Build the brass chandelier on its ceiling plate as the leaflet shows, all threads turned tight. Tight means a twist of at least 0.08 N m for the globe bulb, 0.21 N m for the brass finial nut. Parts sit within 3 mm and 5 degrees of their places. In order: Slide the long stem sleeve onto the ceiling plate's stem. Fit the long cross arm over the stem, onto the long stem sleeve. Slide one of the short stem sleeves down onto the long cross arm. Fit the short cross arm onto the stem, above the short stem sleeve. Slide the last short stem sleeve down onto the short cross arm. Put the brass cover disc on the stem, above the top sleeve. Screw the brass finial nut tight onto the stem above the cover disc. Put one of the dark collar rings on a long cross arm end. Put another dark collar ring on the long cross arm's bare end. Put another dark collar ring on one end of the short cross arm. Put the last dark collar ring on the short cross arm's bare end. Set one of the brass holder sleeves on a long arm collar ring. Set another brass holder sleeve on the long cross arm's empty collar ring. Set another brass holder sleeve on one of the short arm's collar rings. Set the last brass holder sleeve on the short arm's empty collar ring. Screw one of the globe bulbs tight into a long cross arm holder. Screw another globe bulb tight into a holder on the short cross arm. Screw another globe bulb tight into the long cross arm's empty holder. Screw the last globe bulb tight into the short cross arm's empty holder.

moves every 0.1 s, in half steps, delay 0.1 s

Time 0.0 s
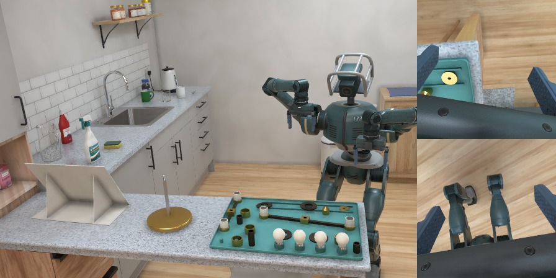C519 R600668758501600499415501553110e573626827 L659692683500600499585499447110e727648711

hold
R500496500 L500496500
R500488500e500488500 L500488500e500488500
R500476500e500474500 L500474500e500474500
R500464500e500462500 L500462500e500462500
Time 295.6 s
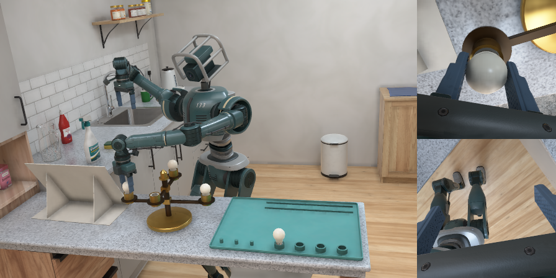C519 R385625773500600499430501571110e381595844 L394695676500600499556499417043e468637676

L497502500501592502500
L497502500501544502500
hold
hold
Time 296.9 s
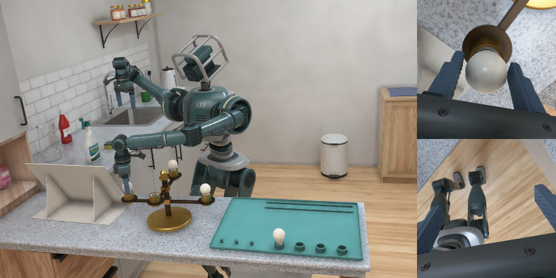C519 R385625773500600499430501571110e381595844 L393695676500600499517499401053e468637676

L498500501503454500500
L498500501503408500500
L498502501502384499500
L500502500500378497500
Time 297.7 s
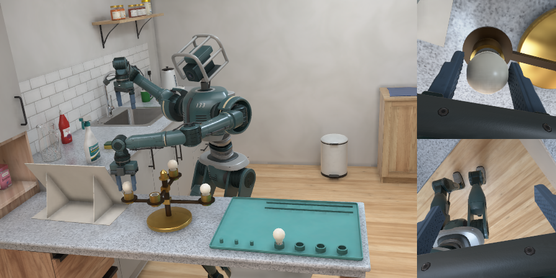C519 R385625773500600499430501571110e381595844 L393695676500600500600500503053e468637676

L500500500502376499500
L498500501502376499500
L500500500500378500500
L500500500499378498500
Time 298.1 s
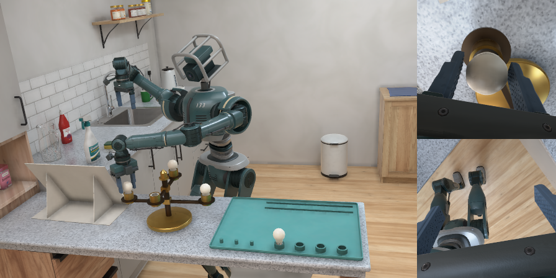C519 R385625773500600499430501571110e381595844 L393695676500600500560500580053e468637676

L500498500500376497500
L498500501502376499500
L500500500500378500500
L502500499500378500500
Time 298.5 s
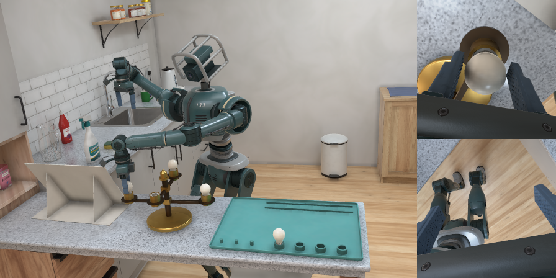C519 R385625773500600499430501571110e381595844 L393695676500600500475500597053e468637676

L500500500502378499500
L500500500502376499500
L500500500500376497500
L500500500499382498487
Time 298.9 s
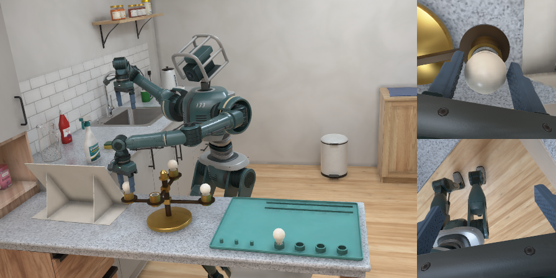C519 R385625773500600499430501571110e381595844 L393695676500600500409500541053e468637676

L498500501500422500500
L500500500
hold
L497500500500506500500
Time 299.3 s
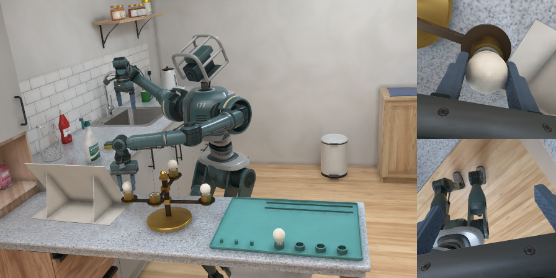C519 R385625772500600499430501571110e381595844 L393695676500600500400500508043e468637676

L497500500500540500500
L497500500500582500496
L497500500501608502500
L497500500500614503500
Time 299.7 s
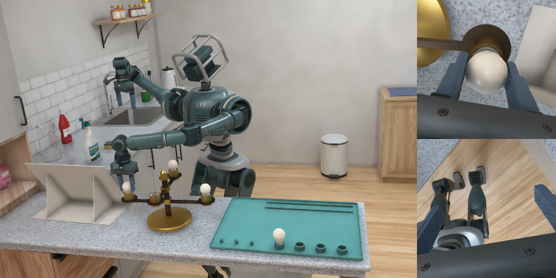C519 R385625773500600499430501571110e381595844 L393695676500600500415500553043e468637676

L497500500500614503500
L497500500500614503500
L497500500500614503500
L497500500501614502500
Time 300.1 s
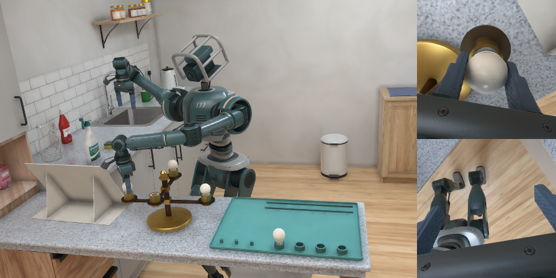C519 R385625773500600499430501571110e381595844 L393695676500600499480501598043e468637676

L497500500501614502500
L497500500501614502500
L498500501501614502500
L498500501501614502500
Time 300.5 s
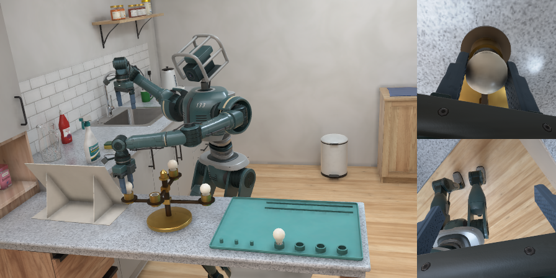C519 R385625773500600499430501571110e381595844 L393696676500600499558500582043e468638676

L497500500501614502500
L497500500500614503500
L497500500500614503500
L497500500500614503500
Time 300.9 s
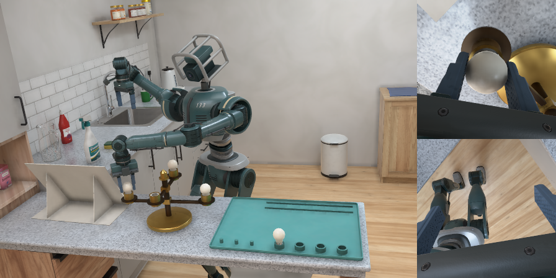C519 R385625773500600499430501571110e381595844 L393696676500600500599500514043e468638676

L497500500500614503500
L497500500500614503500
L497500500500612503500
L497500500501612504500
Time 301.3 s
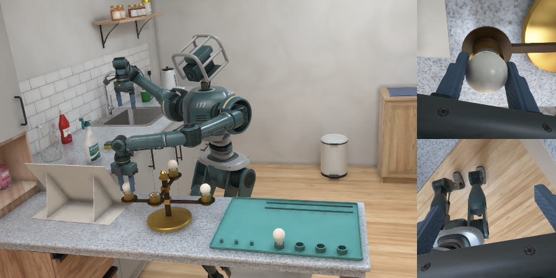C519 R385625773500600499430501571110e381595844 L393696676501600499578499438043e468638676

L498500501501614504500
L498500501503608503500
L498500501501572502500
hold
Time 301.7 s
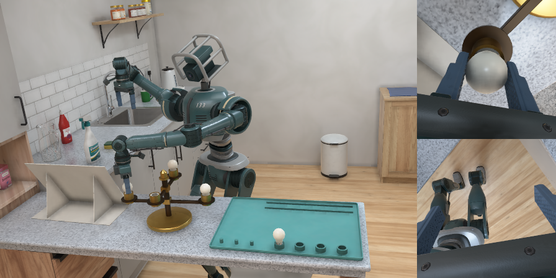C519 R385625773500600499430501571110e381595844 L393696676500600499519499402043e468638676

hold
hold
L498500501501500502510
hold
L498500501502500499500
